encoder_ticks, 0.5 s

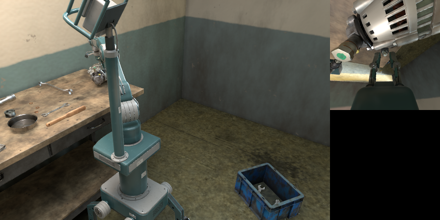R joints 29 42 57 -11 84 125, 550 -331 1035, -13 -14 -98, 48 -88 7, 20. Base. Camera -893 938 1748, 50 -71 -49, -81 -58 1
2373,2528,2696,1924,2999,3468,20,0,0,2048

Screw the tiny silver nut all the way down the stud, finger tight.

2373,2537,2681,1923,3002,2760,14,0,0,2048
